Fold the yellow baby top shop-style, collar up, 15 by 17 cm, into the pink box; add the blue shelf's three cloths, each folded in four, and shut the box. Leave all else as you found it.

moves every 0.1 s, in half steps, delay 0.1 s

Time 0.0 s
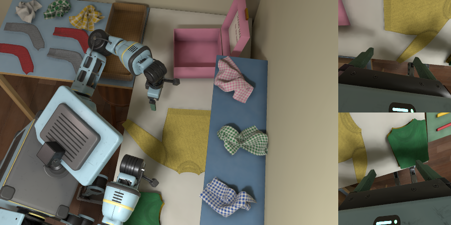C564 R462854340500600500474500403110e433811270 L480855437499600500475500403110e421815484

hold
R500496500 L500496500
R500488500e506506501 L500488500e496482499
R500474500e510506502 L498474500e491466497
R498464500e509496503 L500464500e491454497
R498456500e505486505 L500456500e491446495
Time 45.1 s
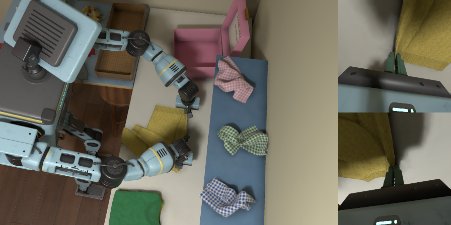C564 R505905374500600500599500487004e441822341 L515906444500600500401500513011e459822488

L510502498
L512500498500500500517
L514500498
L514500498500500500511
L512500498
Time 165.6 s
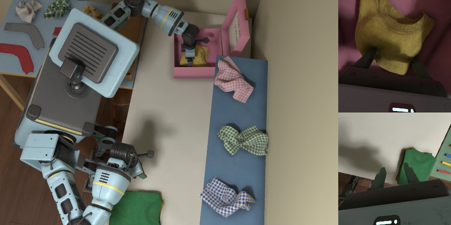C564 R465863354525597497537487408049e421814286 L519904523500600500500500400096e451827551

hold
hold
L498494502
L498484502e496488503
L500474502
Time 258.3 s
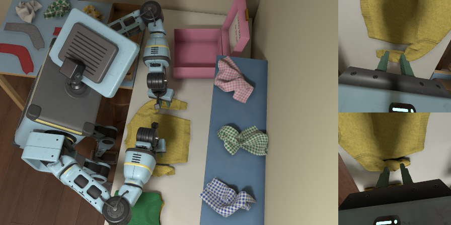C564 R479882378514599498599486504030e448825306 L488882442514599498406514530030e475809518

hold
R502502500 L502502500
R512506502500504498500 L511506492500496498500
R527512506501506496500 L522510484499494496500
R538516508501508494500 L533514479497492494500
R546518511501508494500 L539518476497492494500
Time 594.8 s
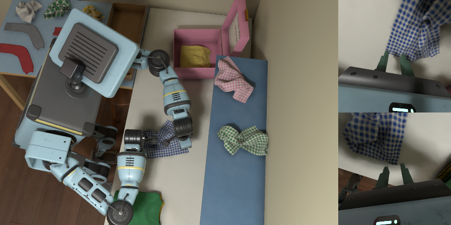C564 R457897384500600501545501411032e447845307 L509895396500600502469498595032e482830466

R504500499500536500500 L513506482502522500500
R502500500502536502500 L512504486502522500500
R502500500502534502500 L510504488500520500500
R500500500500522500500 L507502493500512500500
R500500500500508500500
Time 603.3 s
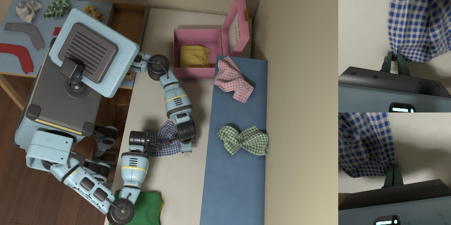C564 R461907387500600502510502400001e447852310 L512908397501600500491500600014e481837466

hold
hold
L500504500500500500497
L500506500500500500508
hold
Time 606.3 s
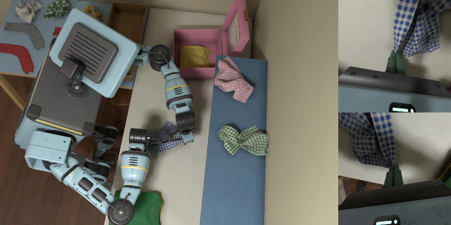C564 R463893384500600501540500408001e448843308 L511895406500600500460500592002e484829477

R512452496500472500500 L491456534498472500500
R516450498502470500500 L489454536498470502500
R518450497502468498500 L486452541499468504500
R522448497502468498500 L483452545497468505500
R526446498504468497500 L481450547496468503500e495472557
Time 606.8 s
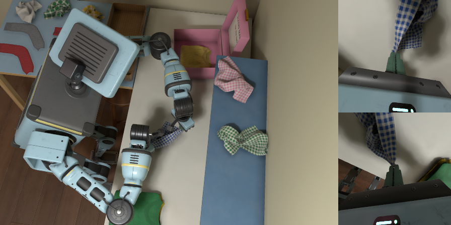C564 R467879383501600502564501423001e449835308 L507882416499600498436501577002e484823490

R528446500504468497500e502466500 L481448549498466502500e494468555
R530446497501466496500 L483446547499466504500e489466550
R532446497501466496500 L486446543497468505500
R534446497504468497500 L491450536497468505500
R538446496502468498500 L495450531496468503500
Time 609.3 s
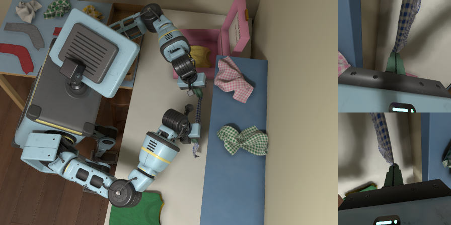C564 R520838379538592502592462488001e456812319 L528842433536593489408537513002e477803508

hold
hold
hold
hold
hold
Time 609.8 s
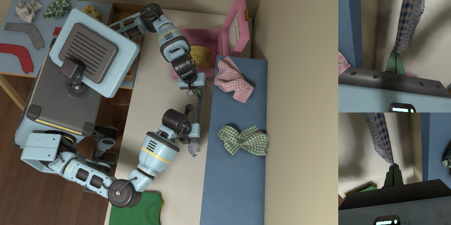C564 R520838379538592502592463488001e456812319 L527842433536593489408537513002e477803508

hold
hold
hold
hold
hold
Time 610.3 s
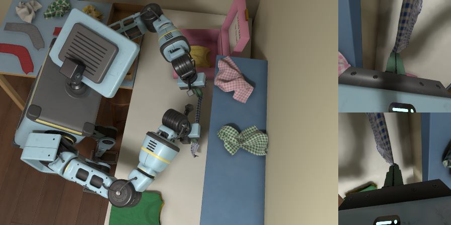C564 R520838379538592502592463488001e456812319 L527842433536593489408537513002e477803508

hold
hold
hold
hold
hold
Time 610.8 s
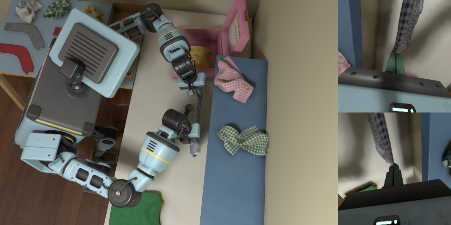C564 R520838379538592502592463488001e456812319 L527842433536593489408537513002e477803508

hold
hold
hold
hold
R496508499 L496508501
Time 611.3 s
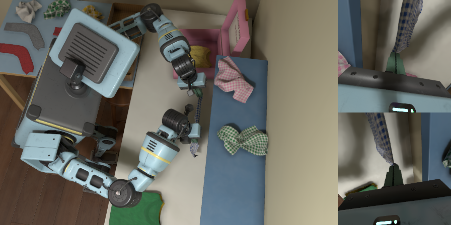C564 R520838379538592502592463488001e456812319 L527842433536593489408537513002e477803508

R492516499 L492516499
R488524500 L488524500
R484528500e494508487 L486528500
R482530499 L482532501
R480530499 L480532501498500500500
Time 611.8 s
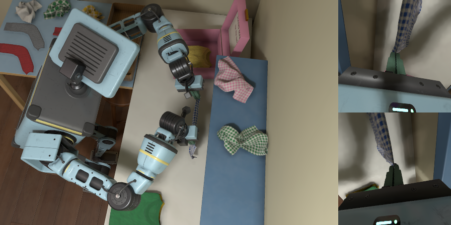C564 R517844378538592502592462488001e454814316 L524848433536593489408537513002e477806510

R476534500500500502500 L476534502e498508512
R472536502 L472536502500500502500
R468536501501500504500 L466536503501500504500
R462538502501500504500 L462540504501500504500
R456540505501500504500 L458542504501500504500
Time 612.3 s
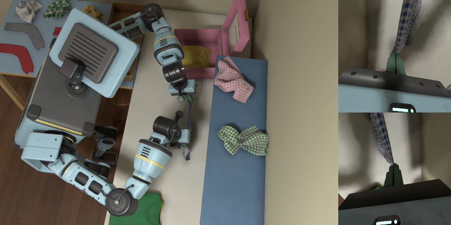C564 R508854379536593503593465488001e452820312 L516858433534593488407535513002e476809514

R454540505501500504500 L455542507501500504500
R452540503501500504500 L453540507501500504500
R452540503499500504500 L452540505501500504500
R454542503499500504500e492514487 L454540505501500504500e501508508
R456540505501500504500e493512491 L455542507501500504500
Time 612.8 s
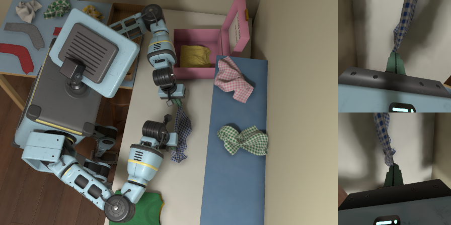C564 R497864380533594503594468488001e450824309 L504868435531594489406532513002e476813517

R456538505501500506500 L457538507501500506500
R456538503501500506500 L458538506
R458538502501500506500 L458536504501498506500
R458536504501500506500 L458536504501500506500
R458536504499500506500 L458536506503500506500
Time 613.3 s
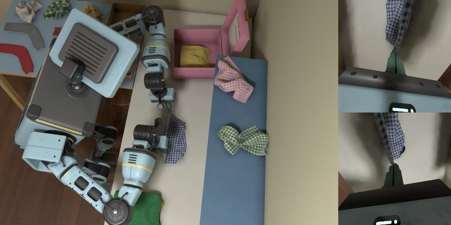C564 R484875381528596504595473487001e448830306 L491879436526596489405527513002e476818518

R458536504499500506500 L458536506503500506500
R460536504501500506500 L460534506501500506500
R460534504501500506500 L460532506501500506500
R460532504501500506500 L460532506501500506500
R460530504501500506500 L460530506501500506500e501510496
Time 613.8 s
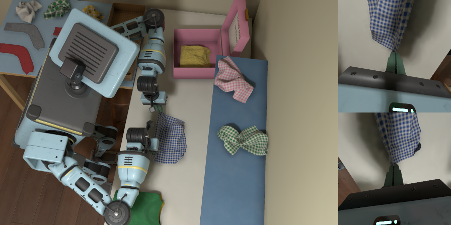C564 R473885383523597504597478487001e447836305 L480888437521597490403522513002e477823518

R460528504501500506500 L460528506501500506500
R458528504499500506500e497512496 L460526506501500506500
R458528502499500506500e498510500 L458528506501500508500
R458528504501500508500 L458528504501500508500
R460526504501500508500 L460526504501500508500
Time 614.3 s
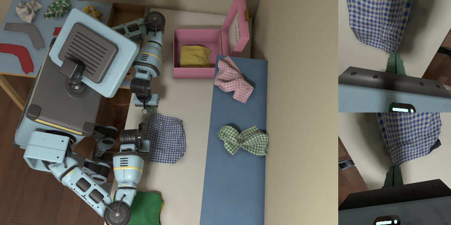C564 R462892384517598505598484486001e446840305 L469895439515598491402516514002e477827518

R464524502499500508500 L464522505501500508500
R470520503499500508500 L468518505501500508500
R476514502501500506500 L476512504501500506500
R486506500501500504500 L488506502
R496502499 L496502501502500502500
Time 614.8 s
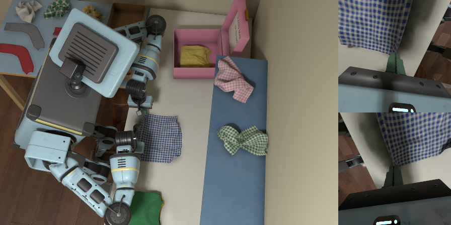C564 R455897385512599506598489486001e445843305 L462899439510599491402511514002e477831517

hold
hold
hold
R512486498500498498500 L512486500500498498500
R522472497499498494500 L524472498499498494500
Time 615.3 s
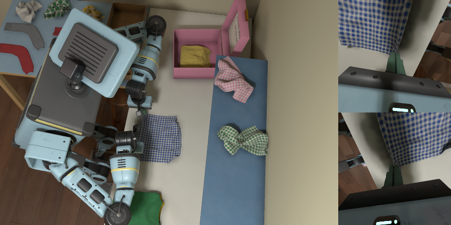C564 R454897385512599506599489486001e445843305 L462899439509599492402510514002e477831517

R530460495499500492500 L532460497499500492500
R534454495499500494500 L534456497499500494500
R538450494497500494500 L536452497499500494500
R542448494497500492500 L538450496501500492500e498462500
R542446494499500492500e504462501 L542448496501500492500e496462503
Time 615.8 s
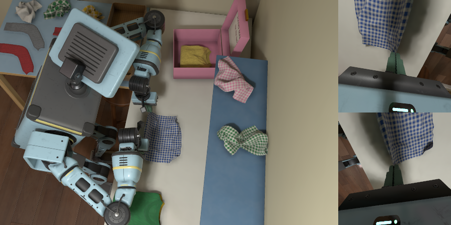C564 R464884384519598505598482487001e447835305 L472887438516598491402518513002e477822518

R542446494499500494500e502462498 L544448495499500494500e497466505
R544446495499500494500e505464503 L544446495499500494500
R546448495499500492500 L546448495499500492500
R549442492499500492500 L550444494499500492500
R551440492499500492500 L552442494501498492500
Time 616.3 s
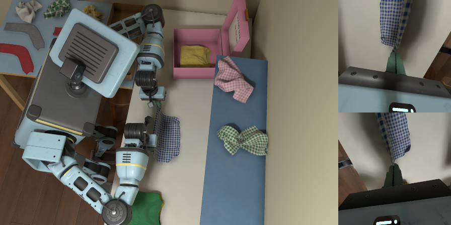C564 R477869382525597504596476487001e448826305 L484872437523597489404524513002e475815519

R554442494499500492500 L552442494501498492500
R554446494499500494500 L554446494499500494500
R553452492499500494500 L554450494499500494500
R553458492499500492500 L554458494499500492500e499480492
R555464491499500492500 L556462493499500492500e499480492
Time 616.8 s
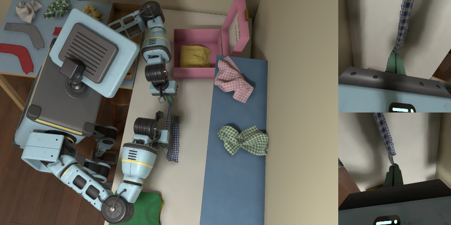C564 R490856381530595504595471487001e449821307 L497859435528595489405529513002e475810518

R560470493 L558466493
R562474493499500496500 L562470493501500496500
R564474492499500494500 L566472492501500494500
R563474490499500494500 L563474490
R562478493499500496500e511486519 L562474493499498496500
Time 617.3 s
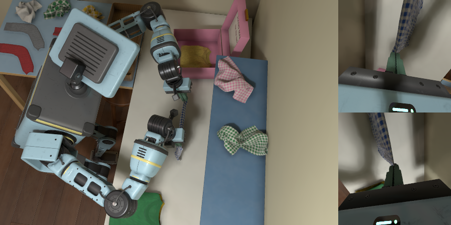C564 R506848379534594503594467488001e452818311 L513851433532594489407533513002e476807514

R558482493499500496500e511484521 L556478493499500494500
R552484494499500494500 L552480494499500494500
R542484494499500494500 L542482494499500494500
R532490495 L532488495
R518494497499500496500 L518494497e499492494
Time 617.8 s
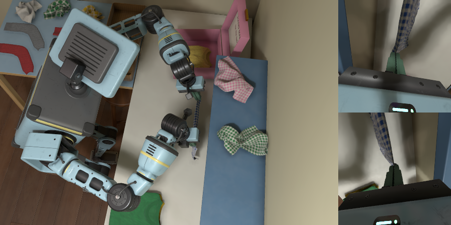C564 R520843377537593503592464488001e455814317 L527845431535593488408537513002e478806507

hold
hold
L498500500
R500500500
hold
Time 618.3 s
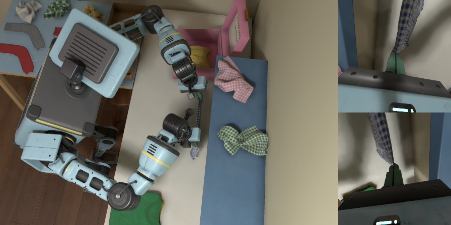C564 R521843377538592502592462488001e455815317 L528845431536593488408537513002e477805507

hold
hold
hold
hold
hold
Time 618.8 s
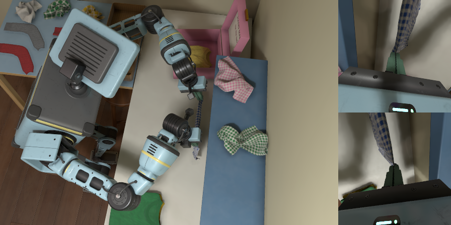C564 R521843377538592502592462488001e455815317 L528845431536593488408537513002e477805507

hold
hold
hold
hold
hold
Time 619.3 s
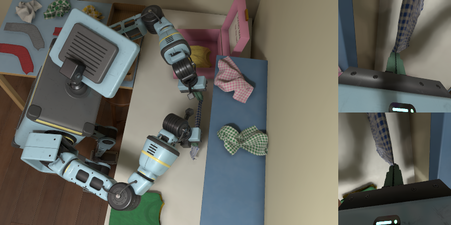C564 R521843377538592502592462488001e455815317 L528845431536593488408537513002e477805507

hold
hold
hold
hold
hold
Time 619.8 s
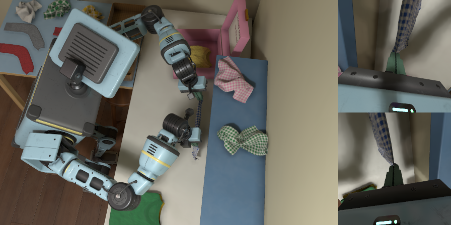C564 R521843377538592502592462488001e455815317 L528845431536593488408537513002e477805507

hold
hold
hold
hold
hold
R439526509501500504500 L439528509500500502500
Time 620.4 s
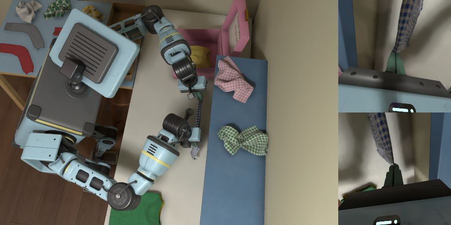C564 R521843377538592502592462488001e455815317 L528845431536593488408537513002e477805507

R375552517501500506500e473520454 L375556519501500504500
R341580520499500508500e470534450 L342586524501500508500
R331618520500500514500e473552456 L332624524502500514500
R333650520501500518500e478570465 L333654522503500518500
R347652517503500520500e485578482 L349656519503500520500
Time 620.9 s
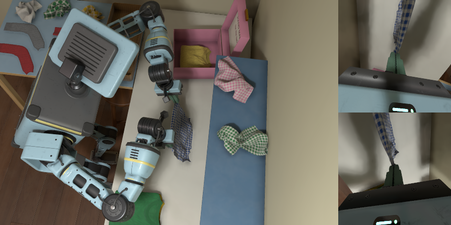C564 R490860381533594503594468488001e449822307 L497863435531594489406532513002e475811518

R369638514503500522500e489578492 L371638518503500522500
R399608512503500522500 L401604513503500522500
R426576507503500518500 L429572509503500518500
R448556504500500516500 L451554508502500514500
R466538503500500512500 L466538505502498510500
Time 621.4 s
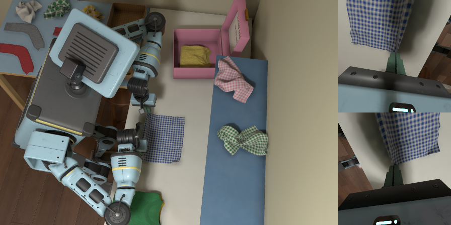C564 R459892384516598505598484487001e446840305 L466894439514599491402515514002e477828517

R482520503 L484518502501498506500
L494506503
hold
hold
hold
